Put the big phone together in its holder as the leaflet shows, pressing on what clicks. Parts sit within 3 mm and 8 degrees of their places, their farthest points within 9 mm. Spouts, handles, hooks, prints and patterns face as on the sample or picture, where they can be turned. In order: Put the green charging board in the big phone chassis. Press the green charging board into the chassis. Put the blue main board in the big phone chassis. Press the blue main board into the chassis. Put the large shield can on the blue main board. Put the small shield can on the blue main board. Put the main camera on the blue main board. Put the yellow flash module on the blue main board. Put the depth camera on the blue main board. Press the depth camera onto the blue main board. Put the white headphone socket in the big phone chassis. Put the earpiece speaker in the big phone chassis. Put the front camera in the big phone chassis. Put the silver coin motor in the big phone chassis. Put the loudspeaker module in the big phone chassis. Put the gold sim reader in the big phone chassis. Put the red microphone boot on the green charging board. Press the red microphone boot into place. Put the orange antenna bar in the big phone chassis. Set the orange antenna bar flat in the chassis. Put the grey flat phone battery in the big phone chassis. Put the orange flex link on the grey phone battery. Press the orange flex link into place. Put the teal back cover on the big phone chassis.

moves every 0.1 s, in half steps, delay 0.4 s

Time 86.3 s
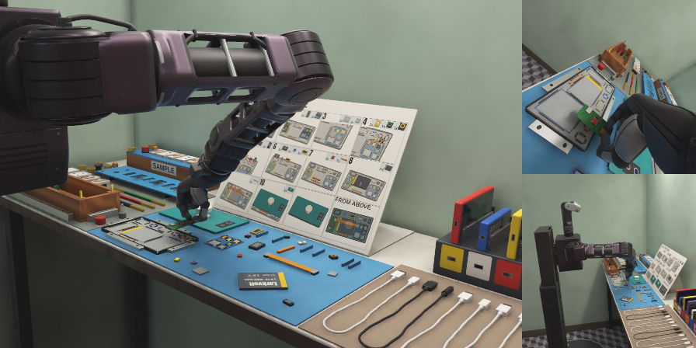C514 R465585505500600500428500569004t514525591i516545592m506538554r492535548l482535544e512505440

R426508530502494501500e463546529
R451516519e479550513
R474520510
R489514504501500498500
R494508501
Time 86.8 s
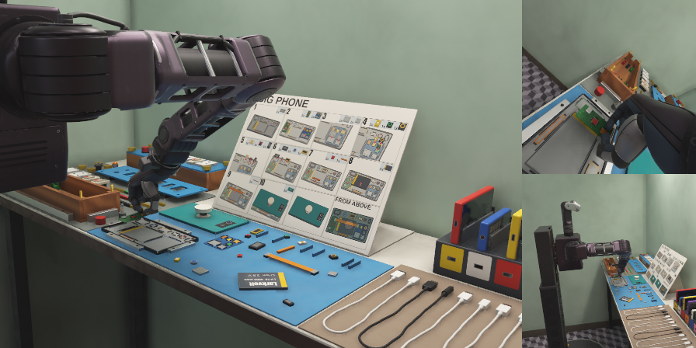C514 R440585516500600499424501564004t514525591i516545592m506538554r492535548l482535544e496507457

hold
R500502500
hold
hold
hold
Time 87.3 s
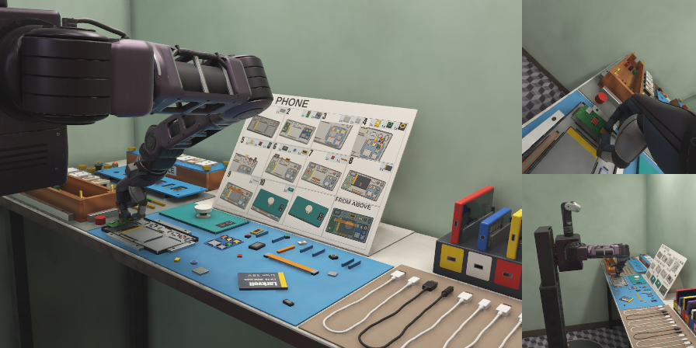C514 R435589518500600500423500564004t514525591i516545592m506538554r492535548l482535544e492514460

R498502496
R499506494
R498508496
R498508499
R498508499t499503497i501496498
R498506499
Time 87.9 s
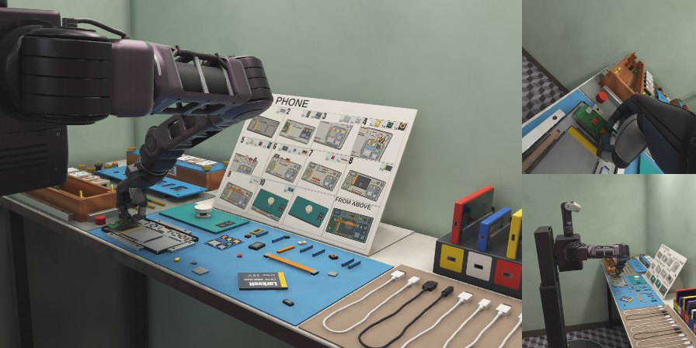C514 R435589518500600500423500564004t514525591i516545592m506538554r492535548l482535544e492515460

Rt499501498i500497499
Rm500499502r500500501l500499501
R498500499
Ri501497498r500499502
Rm500500501l501500501
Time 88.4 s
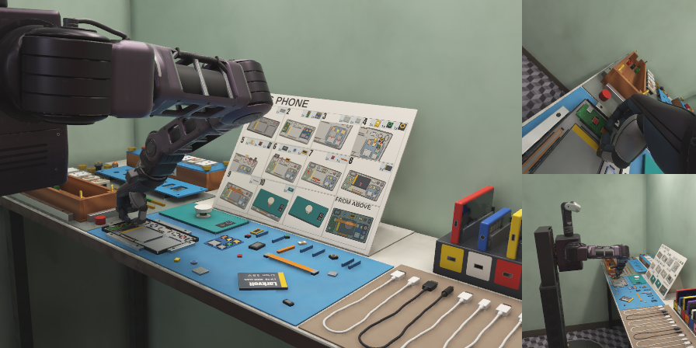C514 R435591518500600500423500564004t514525590i516545592m506538554r492535548l482535544e492516460

hold
hold
R498500499500502500500
Re504506495
R497500500500502500500
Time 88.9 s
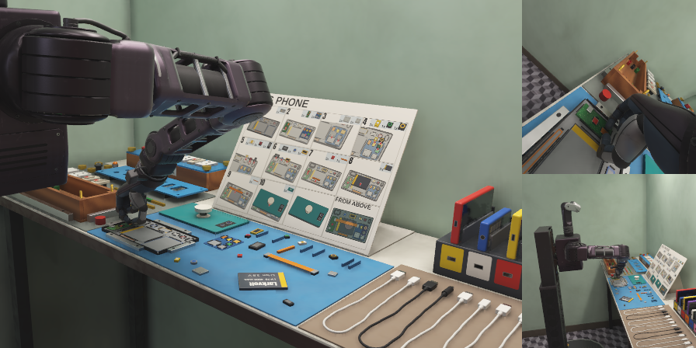C514 R435591517500600500423500564004t514525590i516545592m506537556r492534550l482534545e492516460

hold
hold
hold
Rt500501500i500498499
Rt500501500i500500501
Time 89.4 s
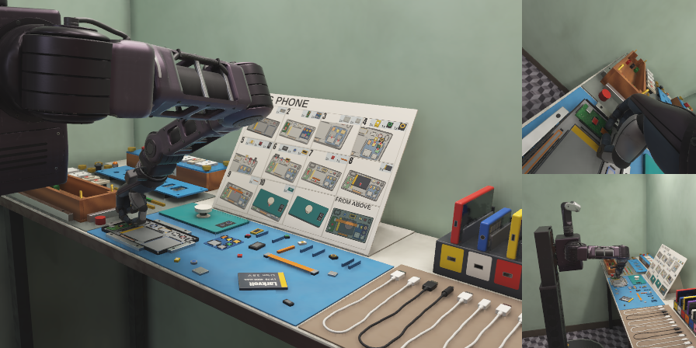C514 R435591518500600500424500565004t514525590i516545592m506537556r492534551l482534546e492517459

Rt500498500i500502500
Rt500497500i500503500
Rt500498500
Rt500502500
R498498499t500505500
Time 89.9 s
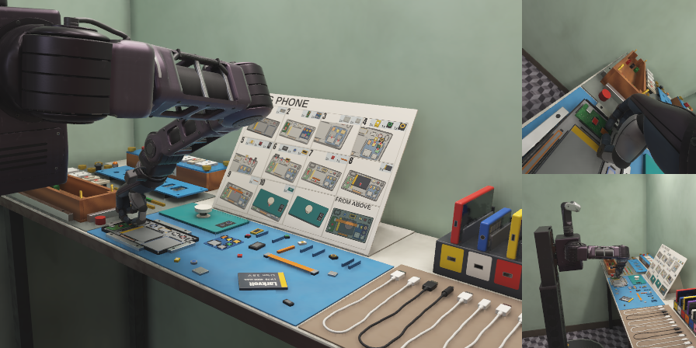C514 R435591518500600500424500565003t514525590i516545592m506537556r492534551l482534546e492517459

R498496499
R498494499i500501500
R498494499
Ri499503500m500500501r500500501l500500501
Rt501500500i499504500m500500503r500500502l500499502
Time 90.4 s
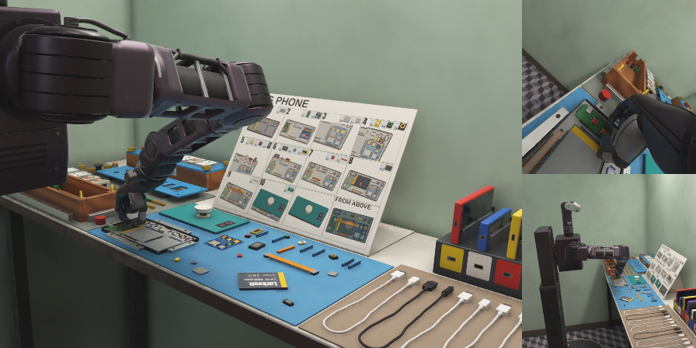C514 R435591518500600500424500565004t513525590i516548592m506537556r492534551l482534546e492517459

Rm500500504r500499504l500499503
Rm500500504r500499503
Rr500500502
Rm500500502r500500501l500500501
Rl500500501
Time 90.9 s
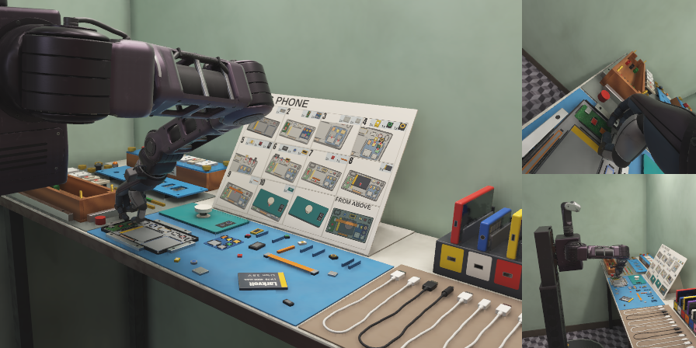C514 R435591517500600500424500565004t514527590i515551592m506537558r492534552l482533547e493516459

R495500496t500503499i500497498
R488500490t501513494i502487493m500500499r500500499l500500499e503500497
R481500485t501504498i501495498m499500500r499500500l501500500e503504497
R478502482t502514493i502488494m500500498r500500499l500500499e504508495
R485506487t500496502i499503503m500500501r500500501l500500501e498514499
R492508494t500500501i500499501m500500497r500500498l500500498e498510499
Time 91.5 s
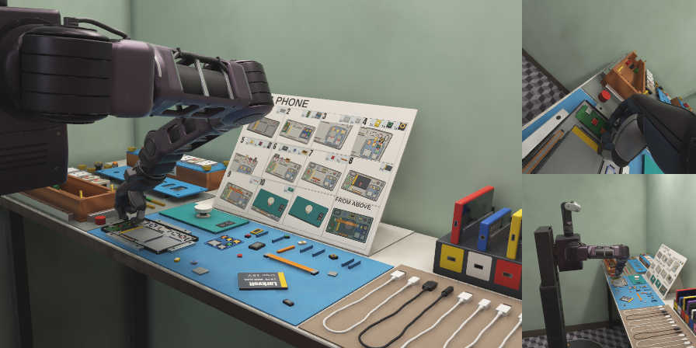C514 R435591517500600500424500565003t514528590i515550591m506536562r492534555l482533550e493516459

R497512497t499496502i499504503m500500502r500500501l500500501
R497518497i499503502
R498526499t500498502i499504503m500500502
R498534499t499497503i498505504
R498538499i499504504
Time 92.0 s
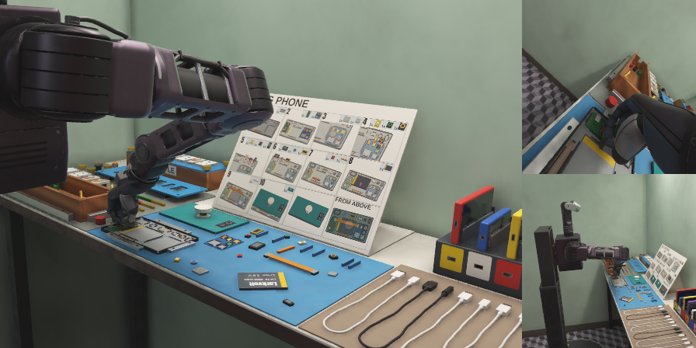C514 R431592514500600500424500565000t515533589i516544589m505536560r492534554l482533548e493518459

Rt501503501i500498501m500500499r500500499l501500499
R500536497t501509498i501493498m500500497r500500497l501500498
Rt503516494i503487494
Rt503516493i503487493m500500497l501500498
R499528494t502514494i502489495m500500499l500500499
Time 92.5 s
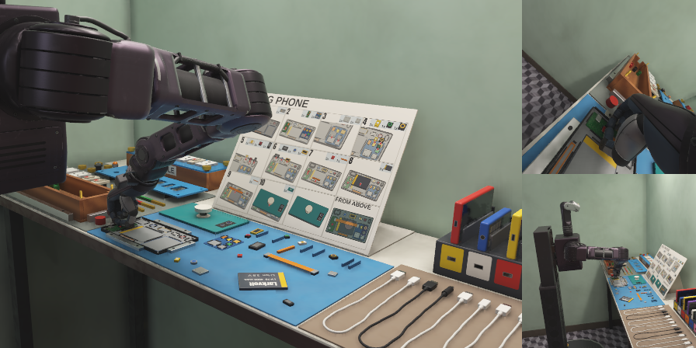C514 R431592514499600501424499565000t515532586i516544587m505536562r492534555l482533550e492520459

R501514496t501506499i500497500m500500501r500500501l500500501
R500502497t500496503i499506503m500500502r500500502
R500492497t500492504i498509504r500501503l500500502
R500486497i498510504m500500502r500500502
R498486499l500500501
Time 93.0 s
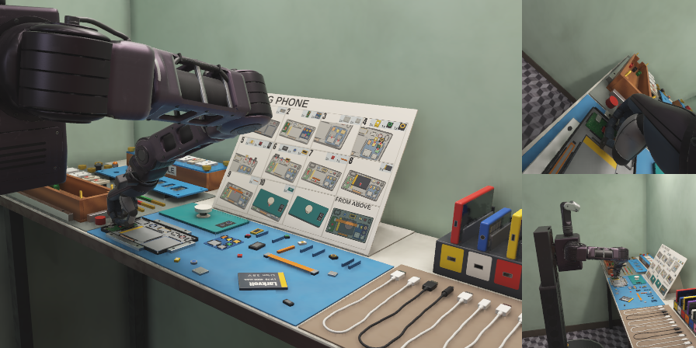C514 R431592514499600501424498565000t515534586i517543587m505536559r492533552l482533547e492520459

R498492499i500502501l500500501
Rm500500501
Ri500499500
hold
hold
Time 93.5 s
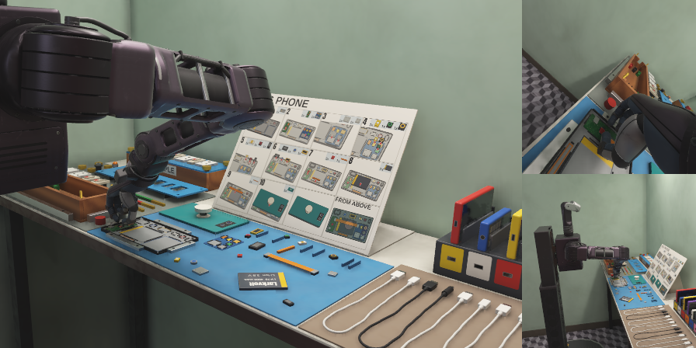C514 R431590514500600500424500565006t514527591i515553592m506536562r492534555l482533550e493518459

R507490498t499489501i499511500
R518480494t498482503i498519502
R547480484e537474474
R573486475500502500500t499490501
R594492468
R599498465
R603500463500502500500t500499500
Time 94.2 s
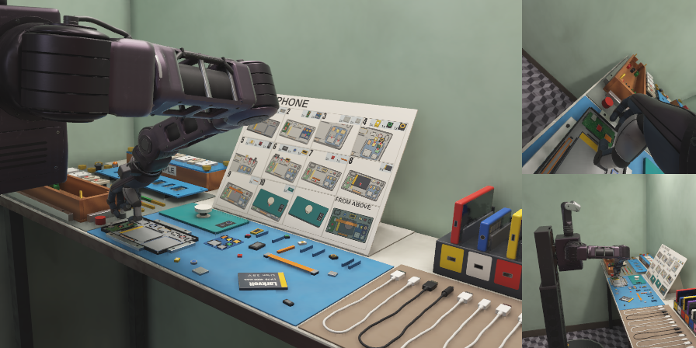C514 R434587513500600500424500565025t513514593i513566593m506536562r492533556l482533550e495516458

R602502465
R600500466e544510428
R599500468e535508436
R587502470e527510442
R570504475500502500500e520510454
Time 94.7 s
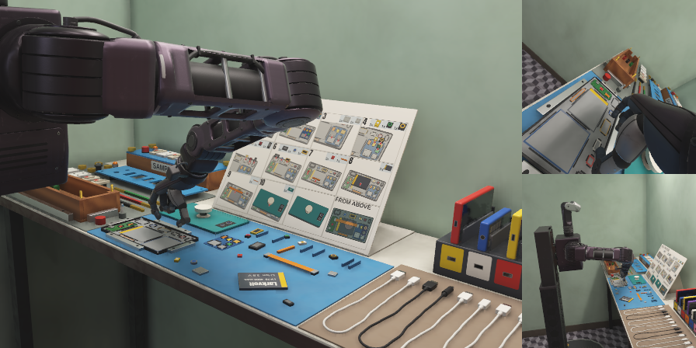C514 R459586505500600500425500566034t513507593i513572594m506536562r492533556l482533550e510514443

R548506485
R528510492
R511510496
R501506498
R497504500
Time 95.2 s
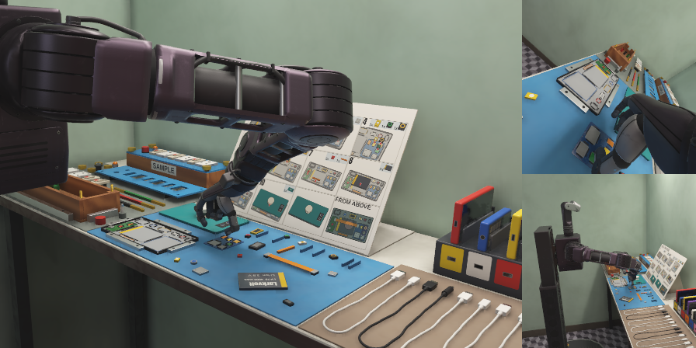C514 R482587497499600500426499567034t513507593i513572594m506536562r492533556l482533550e519517426

R497502500
hold
hold
hold
R497506500
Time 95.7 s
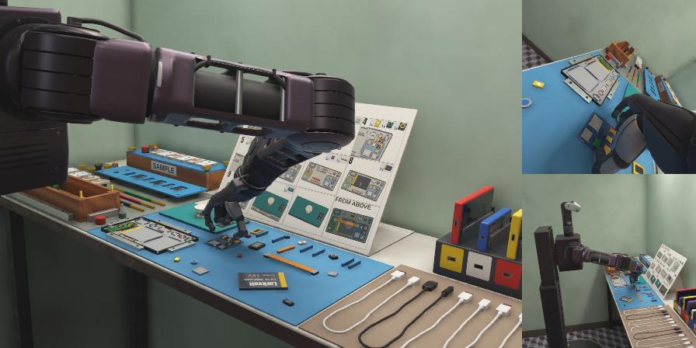C514 R485589496499600500426499567034t513507593i513572594m506536562r492533556l482533550e519519424

R497512500
R496514502
R496514502
R497512500
R498510499
R498508499t501500500
hold
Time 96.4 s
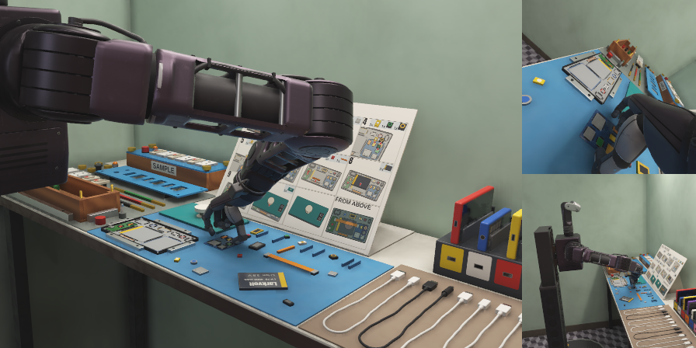C514 R485591496499600500426499567034t513507593i513572594m506536562r492533556l482533550e519520424

R497508500498500499500t501499500
hold
hold
hold
Rt500506498i500495498
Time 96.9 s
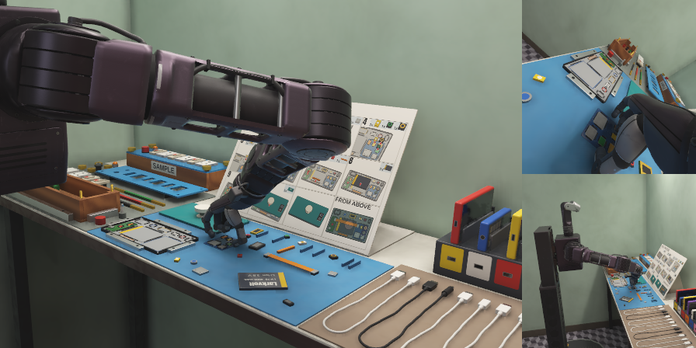C514 R485592496500600500426499567034t513507593i513572594m506536562r492533556l482533550e518521424

R498506499
hold
Rt500503499
Rt500504499i500497499m500500499l500500499
Rt500506499i501494499m500500497r500500498l500500498
R498500499l501500498
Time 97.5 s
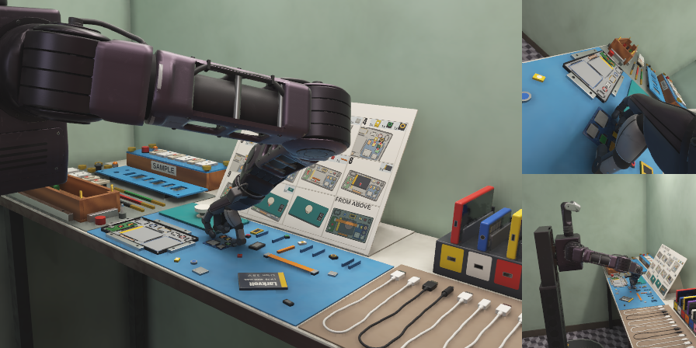C514 R485593497500600500426500567029t513511591i513569591m506536562r492533556l482533550e518521425

R498486499m500500497r500500497l501500498
R491470498m500500497l501500498
R464462494
R432466488m500500497r500500498l500500498e499462517
R408480486e492458532
R399492484e487468538
R406502485m500501498r500501498l500501499
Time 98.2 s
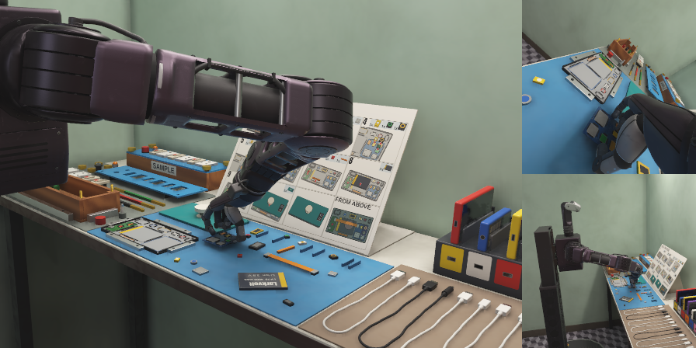C514 R484590496500600500426500567029t513511591i513569591m506536558r492533553l483533547e519520424

R421508486
R448516491
R471522494
R488516498r499501499l500501499
R497508500
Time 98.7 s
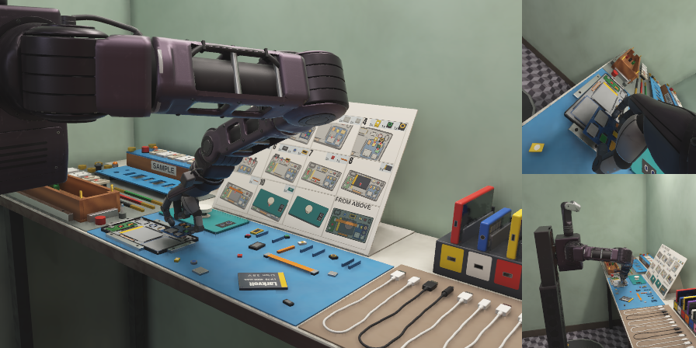C514 R463586493501600500426500567029t513511591i513569591m506537555r492533550l482533545e517511432

R499504502
hold
hold
hold
hold
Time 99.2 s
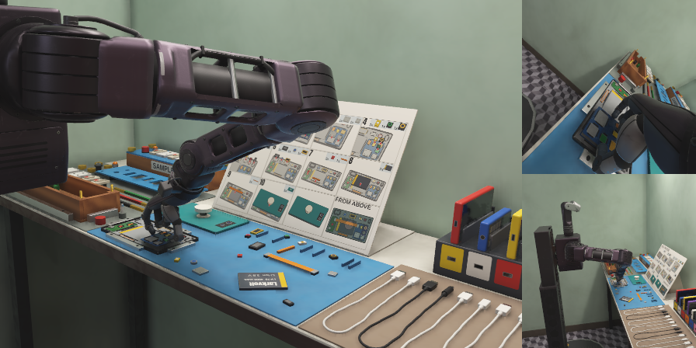C514 R456590492500600500426500567029t513511591i513569591m506537554r491535549l482535544e515515435

hold
R497502500
R497504500
R498506499
hold
R497504500
R497502500
hold
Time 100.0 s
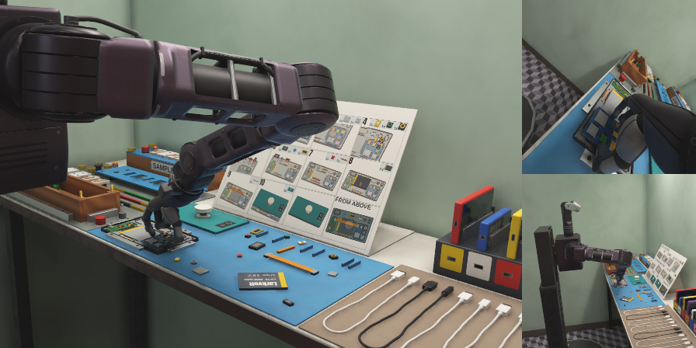C514 R456591492500600500426500567029t513511591i513569591m506537554r491535549l482535544e514516435

hold
Rt500503500i500497500
Rt501500500i500499500
Rt500498500i500502502
Rt500497501i500503503
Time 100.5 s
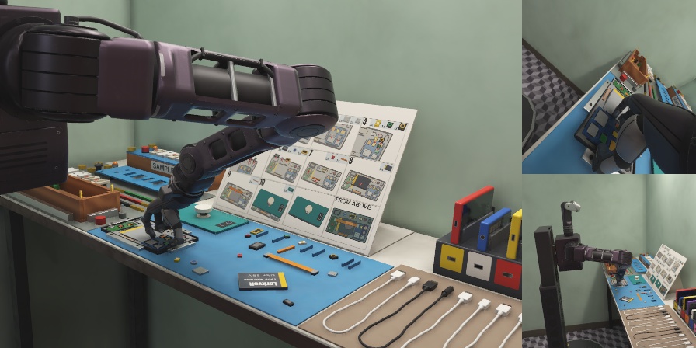C514 R456591492500600500426500567029t513511591i513569591m506537554r491535549l482535544e514516435

Ri500502501
hold
R499500502
R499496502
R497494500
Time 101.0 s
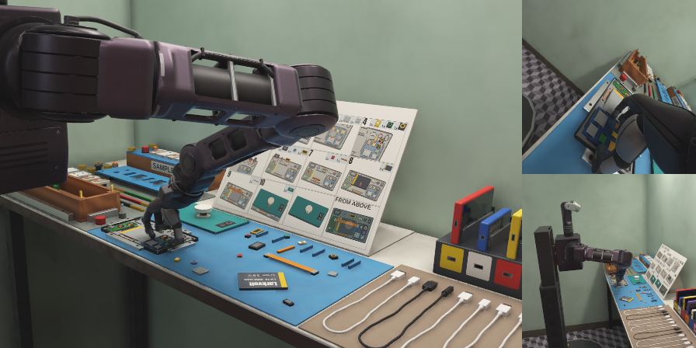C514 R456591492500600500426500567032t513509592i513570593m506537554r491535549l482535544e514516435

R497492500t500498501m500500502r500500502l500500501
Rm500499505r500499504l500498502
Rt500499500m500499506r500500503l500499502
R497498500m500500505r500500503l501498503
Rm500500504r500500503
Rr500500502l501499502
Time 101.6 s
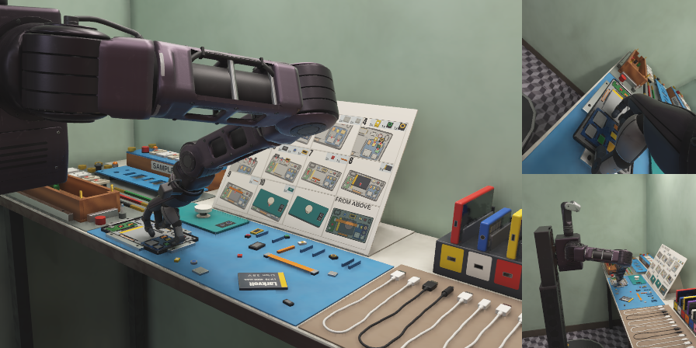C514 R456590492500600500426500567034t513508592i513571593m506537554r491535549l482535544e515516435

Rr500500502
Rl500500501
Rt500506498i500495498l500500502
R497502500
hold
R497502500t500504500i500497500
R497502500t500508498i501492498m500500499r500500499l500501499
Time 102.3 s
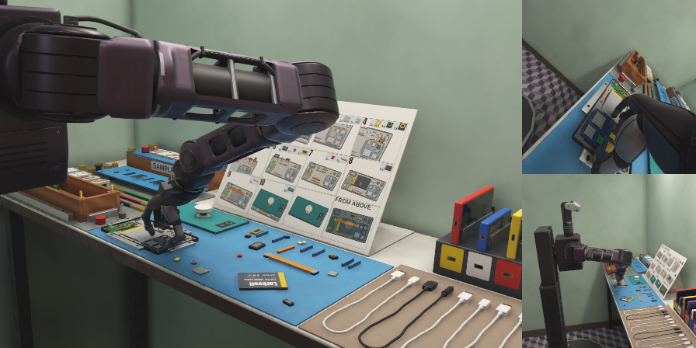C514 R456590492500600500426500567034t513507592i513571593m506536562r491534555l482532549e515515435

R496502502t500503500i500497500m499500500r500499500l500501500
R496502502t501509498i502490497m500500499r500500499l500500499
Rt501498501i500501501m500500501r500500501l500500501
R497504500t501505499i501492498m500500499r500500499l500500499
R497508500t500495501i499505502m500500501r500500501l501500501
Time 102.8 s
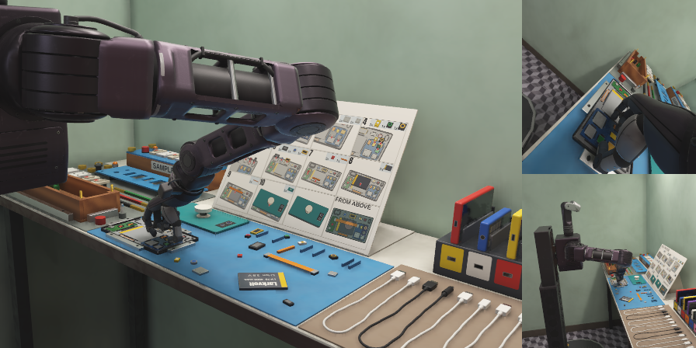C514 R456590492500600500426500567022t513516591i513564591m506536562r491534555l482533550e514516435

R497514500
R497518500
R500524500
R501532498t499496502i499504502
R501534498t499496503i499505503e496518502
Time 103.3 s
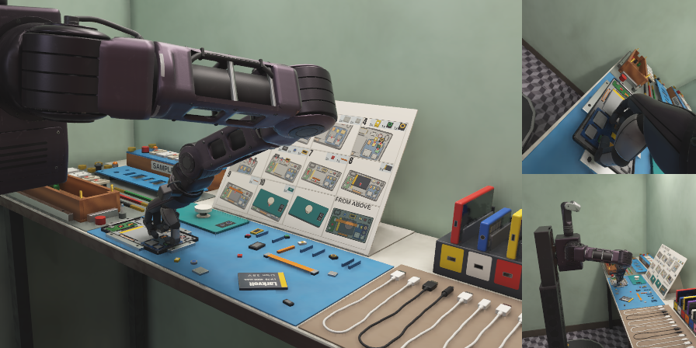C514 R456591492500600500426500567014t514521590i514557590m505536562r492534555l482533550e514517435

Rt500495504i499506503e497516500
Rt500495504i499507503
Rt500494504
Ri499508504
R503526497t499491504i498511503
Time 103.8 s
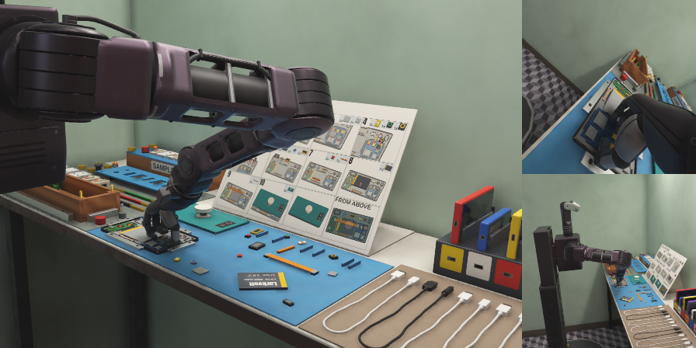C514 R455592492500600500426500567017t513518588i514559590m505536563r492534556l482533550e513517436

R503514497i498512504
R504504498t500490504i498513503
R504494498502502501500t500489503i498510503
R504490498
R501490498i500497499
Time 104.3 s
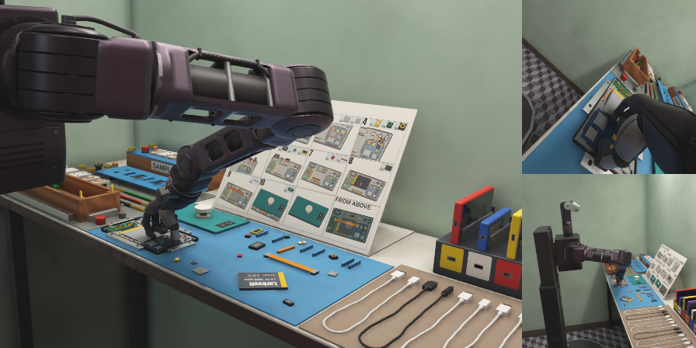C514 R455592492501600500426501567019t513517590i514562590m505536563r492534556l482533550e513517437

R498492499t500502499i501493498
Rt500506498i501493498
R497498500t501506498
hold
Rt500502499i500499500
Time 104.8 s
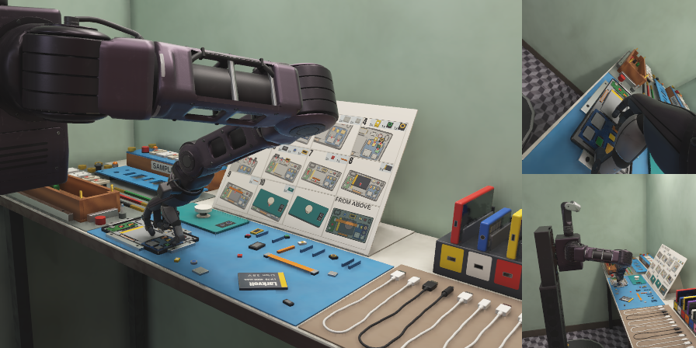C514 R456590492500600500426500568034t513507593i512570593m505536563r492534556l482533550e514516435

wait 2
R502494494t501504500i501495500
R508486484
R524486465i501495500
R536488447500502500500t500502500e527482445
R545494433500504500500t500502500i500499500e531482427
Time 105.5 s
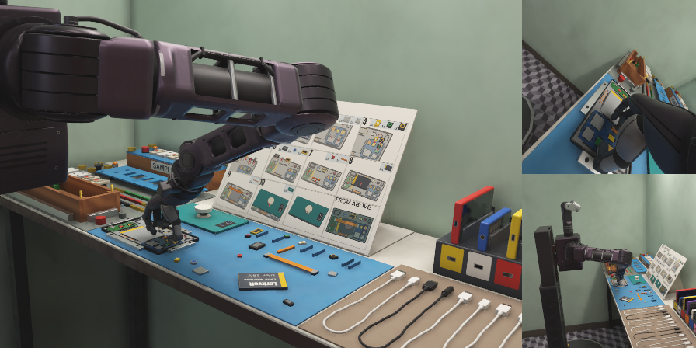C514 R456590492500600500426500568024t513514590i513565591m505536563r492534556l482533550e514516435

R550498424t500502500
R550500424498502499500t500503499i500495499m500500499r500500499l500500499
R547500430497502500500t500501500i499500500m500500499r500499500
R541500441i500501500m500501500r500499500
R532502451500502500500m500500501r500500501e506506433
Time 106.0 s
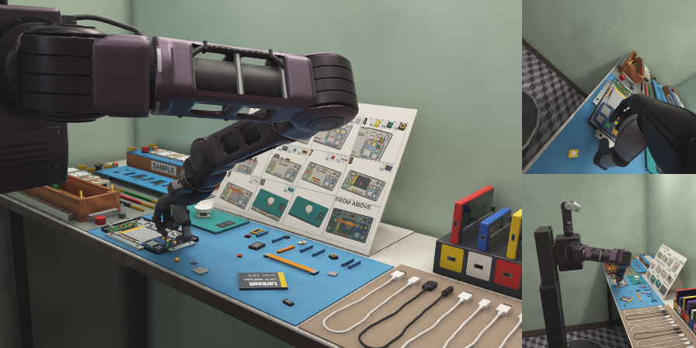C514 R463587482500600501427500569017t514518591i514559591m505536563r492534556l482533550e520512423

R520506467r500501500e504518441
R511510480e501520464
R504510493e499516486
R501508498e499512492
Rl500500501e498506499
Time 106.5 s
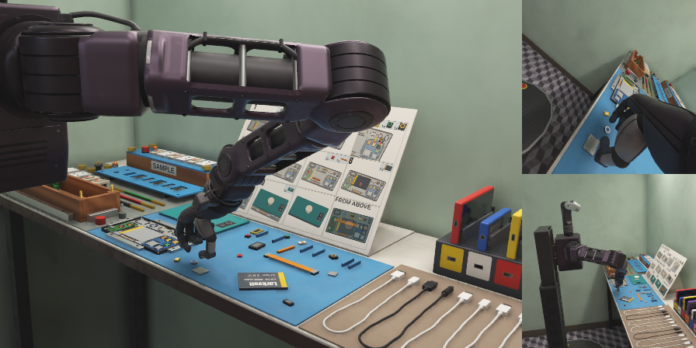C514 R475587465500600501429499570015t514520591i514559591m505537562r492533556l482533550e525509402

hold
R497500500
hold
hold
R497506500498502499500
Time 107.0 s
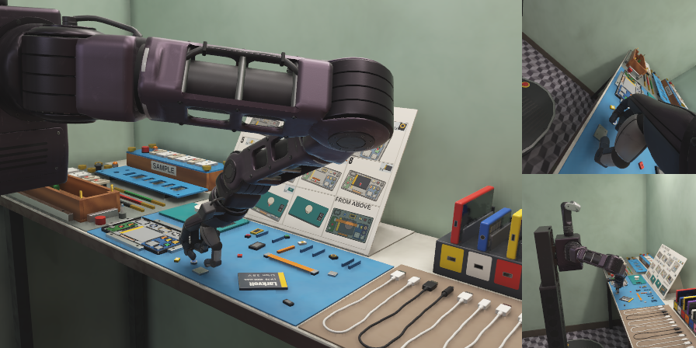C514 R477589462500600500429500570015t514520591i514559591m505537563r492534556l482533550e525513397

R497510500
R497512500500502500500
R497514500500502500500
R497512500
R497508500
R499506502
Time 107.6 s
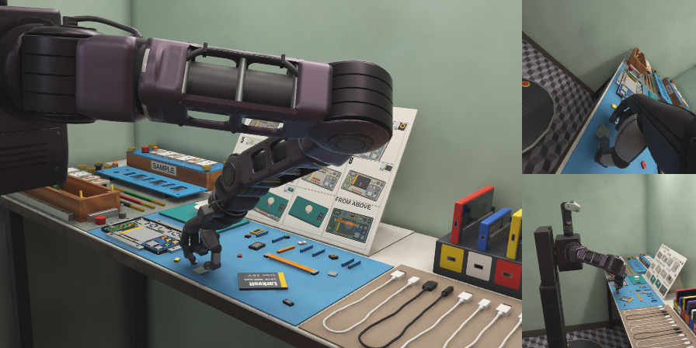C514 R477590462500600500429500571015t514520591i514559591m505537563r492534556l482533550e525514398

hold
hold
hold
Rt501505500i501495501
hold
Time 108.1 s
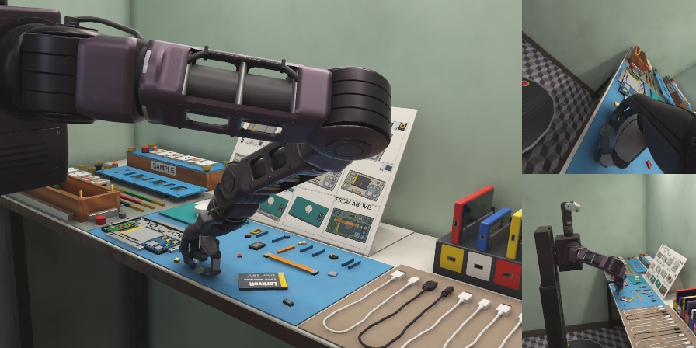C514 R477593462500600500430500571015t514520591i514559591m505537563r492534556l482533550e524515398

Ri500495500
Ri500495500
Rt500499499i500498499m500500499l500500499
Rt500501498i501496497m500500497r500500497l500500498
Rt500502498l501500498
Rt500505499i501496499m500500497l501500498
Rt500504499m500500497r500500498l501500498
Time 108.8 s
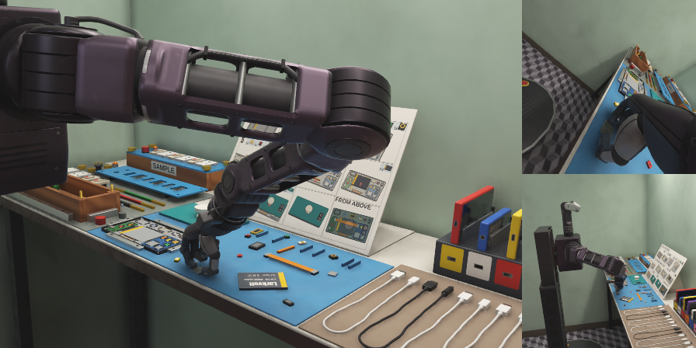C514 R477593462500600500430500571009t515524591i514555592m505536563r492534556l482533550e524515398

Rr500500498l500500498
Rm500500497r500500498l500500498
R498494499
R498482499m500500497r500500498l500501498
R486470514
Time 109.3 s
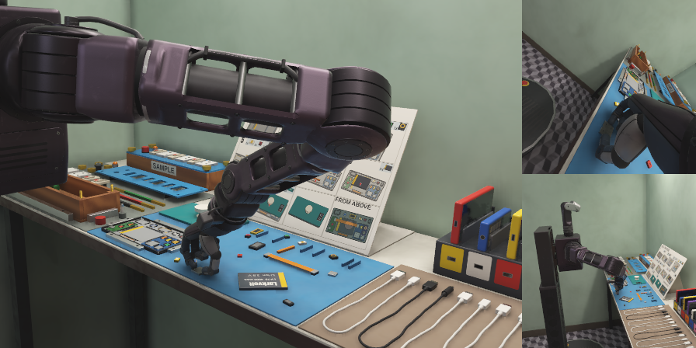C514 R477593462500600500430500571009t515523590i515554591m505537559r492534553l483533548e524515398

R464468538500498500500
R446476559500496500500
R435490573500496500500m500501500r500501499l500501499
R431498578500496500500
R430500575500496500500
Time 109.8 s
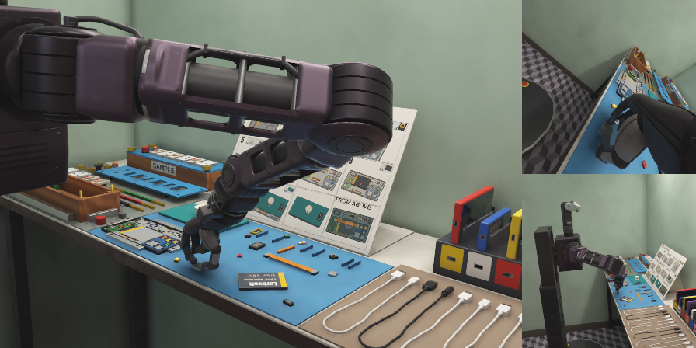C514 R476589462500600500430500572009t515523591i515554592m505537555r492534550l482534545e525514398

R437500567503496500500
R446504556e468514570
R460510542502498501500
R476516526500498500500
R487516513
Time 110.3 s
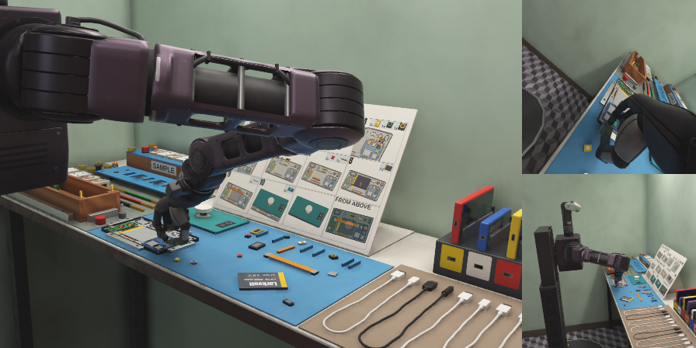C514 R460586480500600499427501569009t515524591i515554592m505537554r492535548l482535544e520518421

R495510503
hold
hold
R497502500
hold
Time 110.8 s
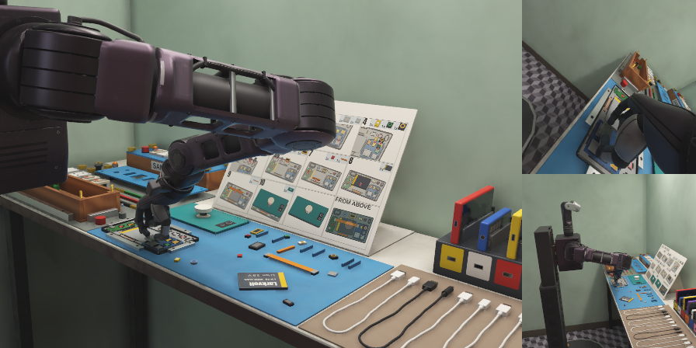C514 R451589490500600499426500567010t515524591i515554592m505538554r492535548l482535544e514521434

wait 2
R499500502
R499502502
R499504502
R497506500
hold
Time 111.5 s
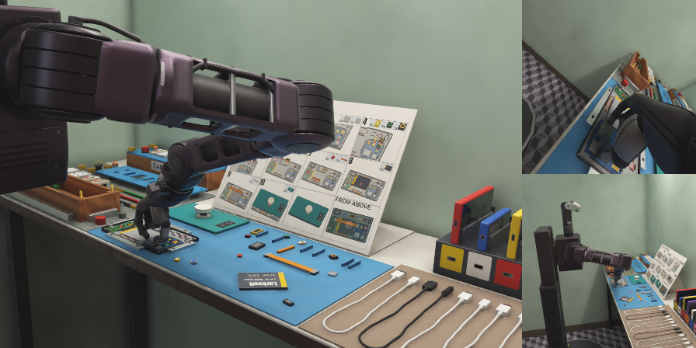C514 R451590490500600500426500568010t515524591i515554592m505538554r492535548l482535544e514522434

R497502500
hold
hold
R498506499t501508496i501492496l500500501
R498510499t502514493i502487493
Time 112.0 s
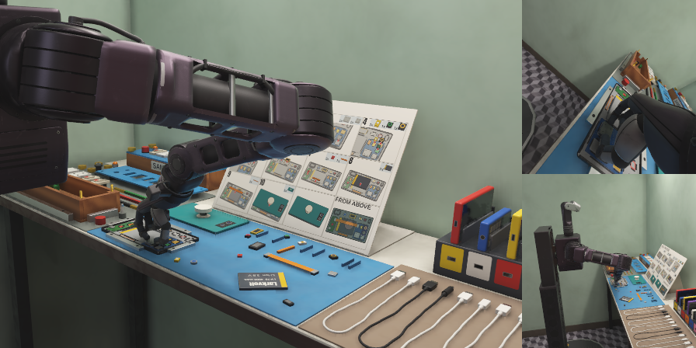C514 R451591491500600500426500568010t515524591i515554592m505538554r492535548l482535544e514522434

R497518500t502517492i503484491r500501499l501500500
R497524500m500500499l500500499
R500530500
R499534502l500500499
R497534500
R497532500
